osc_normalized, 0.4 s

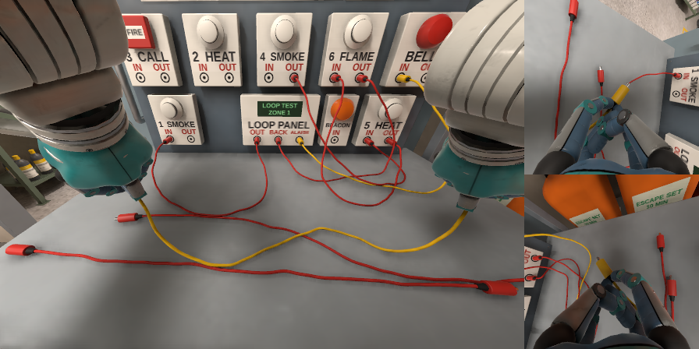R 362 -298 100, 32 -65 -69, -49 51 -71, 0, tips 0 24 80, 8 0 124, 0 -5 97, -8 0 124. L 374 198 101, 46 38 -80, 41 71 57, 0, tips 0 -24 80, 5 0 123, 0 5 96, -10 0 125. Base. Head 0 32. Camera 166 0 245, 85 0 -53, 0 -100 0

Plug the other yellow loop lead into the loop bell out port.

[0.223, 0.310, 0.073, -0.085, 0.085, 0.654, 1.00, 0.000, 0.000, 0.000, 0.000, 0.000, 0.000, 0.000, 0.000, 0.000, 0.000, 0.000, 0.000, 0.181, -0.084, 0.071, -0.058, -0.087, -0.263, 1.00, 0.000, 0.000, 0.000, 0.000, 0.000, 0.000, 0.000, 0.000, 0.000, 0.000, 0.000, 0.000, 0.000, 0.000, 0.000, 0.000, 0.000]
